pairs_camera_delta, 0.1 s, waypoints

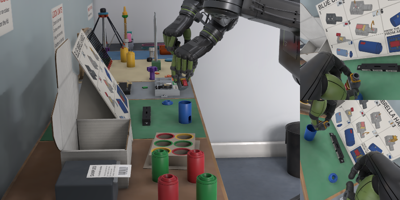R 99 -147 1691, 4 96 28, -75 21 -63, 0, tips 17 37 106, 19 57 108, 7 44 74, -10 40 66, -21 40 59. L 95 -66 1513, -17 92 36, 83 -6 55, 13, tips 15 -27 124, 16 -65 125, 6 -45 62, -10 -43 56, -22 -42 51. Base. Camera 486, -2 -96 -28

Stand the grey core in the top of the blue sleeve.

R: position x=-13 y=+30 z=-45 rotation rx=-0.5 ry=-3.4 rz=-0.7 grip=+1 thumb thumb_x=+0 thumb_y=+0 thumb_z=+0 index index_x=+0 index_y=-1 index_z=-1 middle middle_x=+0 middle_y=+0 middle_z=+0 ring ring_x=+0 ring_y=+0 ring_z=+0 little little_x=+0 little_y=+0 little_z=-1 | L: position x=+3 y=+5 z=-17 rotation rx=+10.4 ry=-8.3 rz=+1.8 grip=-13 thumb thumb_x=+2 thumb_y=-17 thumb_z=-5 index index_x=+3 index_y=+16 index_z=-5 middle middle_x=+0 middle_y=+0 middle_z=+0 ring ring_x=+0 ring_y=+0 ring_z=+0 little little_x=+1 little_y=+1 little_z=+1 | base forward=+0 left=-1 turn_left=+0.0
